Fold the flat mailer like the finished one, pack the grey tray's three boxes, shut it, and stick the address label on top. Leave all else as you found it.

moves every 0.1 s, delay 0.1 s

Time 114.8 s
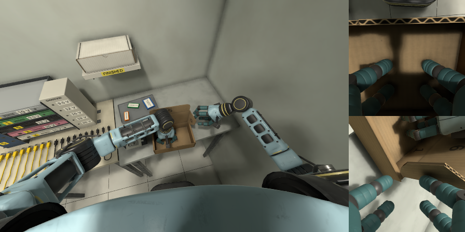C557 R531637332431570518436429530031t519475631i519522630m481525631r481475631e598603252 L491663315500600500401500484034t519526631i519475631m481476631r481526631e428596273 E493557

R476500483487541506500i500504501
R473500487488541506500i500505501 Lr500504501
R472500493488542507500
R471500499489541507500i500506501e449521471 Lm500497501
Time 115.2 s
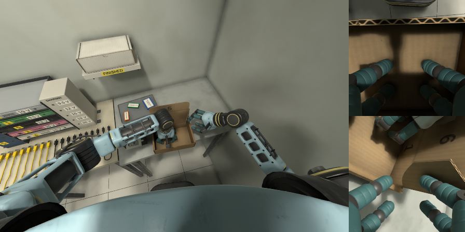C557 R523637327440570539464433565032t519475631i519523630m481525631r481475631e592608240 L491663315500600500401500484034t519526631i519475631m481475631r481526631e428596273 E493557

R471501509491534507500i500506501
R473501516494525505500i500505501
R480500516i500505501 Lr500504501
R489500508499505501500i500504501 Lt500499501
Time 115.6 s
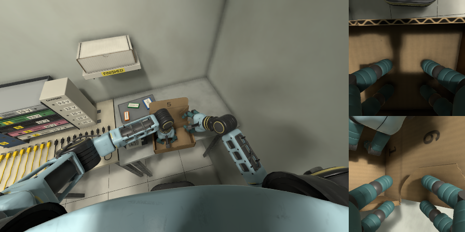C557 R517637331448570549486437576034t519475631i519526631m481524631r481475631e578613237 L491663315500600500401500484034t519525631i519475631m481475631r481525631e428596273 E493557

R503500491501492497500i500504501
R514499475502481493500i500503501
R520498466501471486500i500503501m500502500 Lt500499501
R520496463498467481500i500501501m500501500
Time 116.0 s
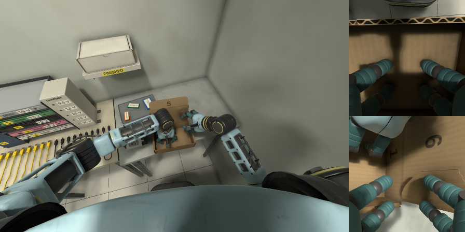C557 R519637326446572543473436572036t519475631i519528632m481524631r481475631e584611236 L491663315500600500401500484034t519525631i519474631m481475631r481525631e428596273 E493557

R521494463495466476500 Lr500504502
R521493465493468474500
R517495474494476479500i500498499 Li500499501
Ri500497499 Lr500503501
